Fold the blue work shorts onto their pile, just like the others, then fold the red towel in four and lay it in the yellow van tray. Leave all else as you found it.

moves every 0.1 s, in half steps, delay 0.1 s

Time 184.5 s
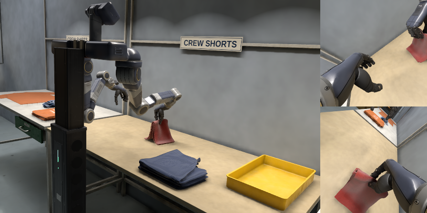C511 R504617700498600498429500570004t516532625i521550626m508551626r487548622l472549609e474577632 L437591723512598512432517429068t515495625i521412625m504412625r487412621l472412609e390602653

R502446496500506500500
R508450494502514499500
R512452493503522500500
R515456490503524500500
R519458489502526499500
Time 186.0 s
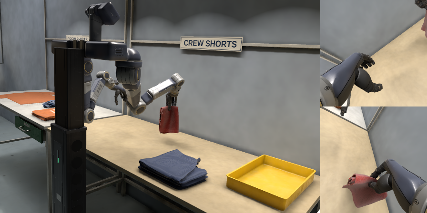C511 R521591693500600505483495598004t514532625i521550625m509551626r487549623l472549609e470577633 L437591723512598512432517429068t515495625i521412625m504412625r487412621l472412609e390602653

R537484482503526500500
R537486482503526500500t507539482m500486493
R534488482503524497500
R534488482503526497500
R534490482502526499500i497478489e498496504
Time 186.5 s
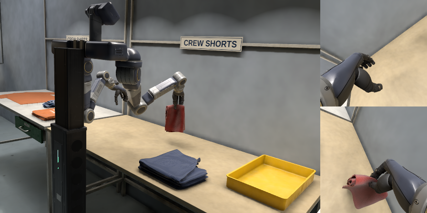C511 R531587689502600507507493600003t513532624i521550625m506551627r487549623l472549609e471577633 L437591723512598512432517429068t515495625i521412625m504412625r487412621l472412609e390602653

R534492482502526499500r501498499
R533494483503526500500
R536494483504526499500
R537494482503526497500
R536494481502526499500
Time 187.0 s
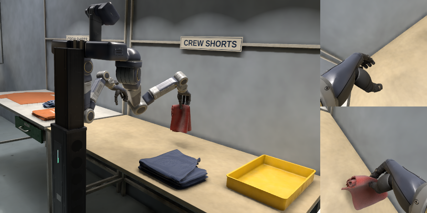C511 R541586685505599509531490594003t513532624i522550625m506551627r487549623l472549609e472577633 L437591723512598512432517429068t515495625i521412625m504412625r487412621l472412609e390602653

R536494481502526499500t507540482
R536494483502526499500
R536494483504526499500
R534496482504526499500t507540481m499485492
R536496481502526499500
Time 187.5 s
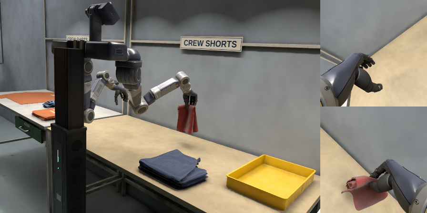C511 R551585681507599510553488584003t512533625i522550626m506552627r487549623l472549609e473576633 L437591723512598512432517429068t515495625i521412625m504412625r487412621l472412609e390602653

R536498481502526499500e504492507
R530498486502520499500
R518498490502514499500
R509498492
hold
